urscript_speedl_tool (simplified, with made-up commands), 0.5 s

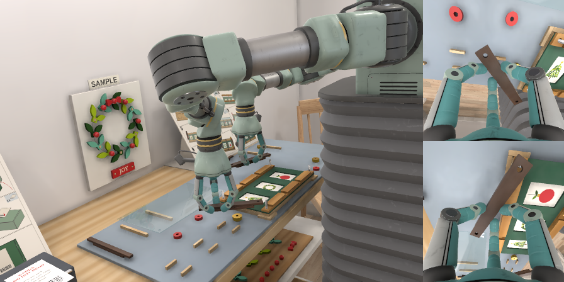R 84 416 1160, 0 100 1, 49 1 -87, 25, tips 0 -23 146, 15 11 146, -16 11 146. L -25 415 844, 2 100 1, -6 -1 100, 25, tips 0 22 147, 16 -11 145, -15 -11 146. Base. Camera 492, -3 28 96, 100 9 0

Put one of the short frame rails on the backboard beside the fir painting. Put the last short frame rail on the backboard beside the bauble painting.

right: speedl(in_tool([0.112, 0.046, 0.001, 0.03, 0.03, 1.31]), a=5)
right: rq_move(236)
right: set_thumb([0.000, 0.000, 0.000])
right: set_index([0.000, 0.000, 0.000])
right: set_middle([0.000, 0.000, 0.000])
left: speedl(in_tool([-0.053, 0.144, 0.004, -0.03, -0.01, 1.02]), a=5)
left: rq_move(237)
left: set_thumb([0.000, 0.000, 0.000])
left: set_index([0.000, 0.000, 0.000])
left: set_middle([0.000, 0.000, 0.000])
set_base([0.000, 0.000, 0.000])
